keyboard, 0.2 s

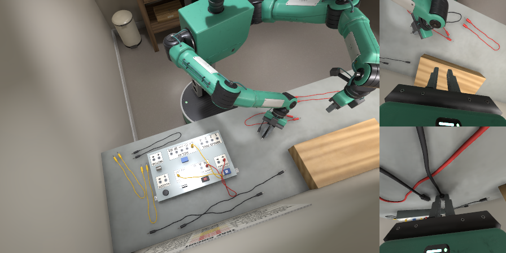R 320 1017 365, -41 71 -58, 82 0 -58, 11. L 517 737 370, 0 100 1, 89 0 46, 22. Base. Camera 1033, -9 92 39, 100 10 0

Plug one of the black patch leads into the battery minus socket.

R> x11
